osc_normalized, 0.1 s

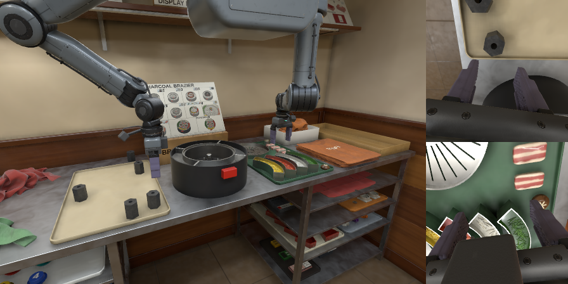R 299 -419 102, 0 0 -100, 2 -100 0, 94. L 139 266 135, -1 1 -100, 98 -19 -1, 53. Base. Camera -564 374 448, 87 -40 -30, -42 -91 -1

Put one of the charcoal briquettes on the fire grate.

[0.000, 0.000, 0.000, 0.000, 0.000, 0.000, -1.00, -0.013, 0.026, -0.072, 0.003, 0.004, -0.019, -0.14, 0.000, 0.000, 0.000]
